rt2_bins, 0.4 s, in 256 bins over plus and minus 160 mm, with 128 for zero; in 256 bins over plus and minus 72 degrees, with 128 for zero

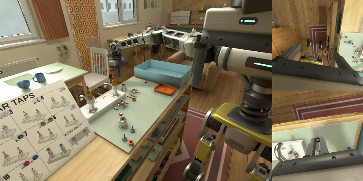R 175 -749 107, 0 0 -100, -93 -36 0, 16. L 404 -1 390, 0 0 -100, 0 -100 0, 110. Base. Camera 649 60 513, -53 -68 -50, -78 63 -4

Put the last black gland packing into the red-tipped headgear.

0 161 166 175 128 128 128 233 128 128 128 128 128 128 0 128 128 128
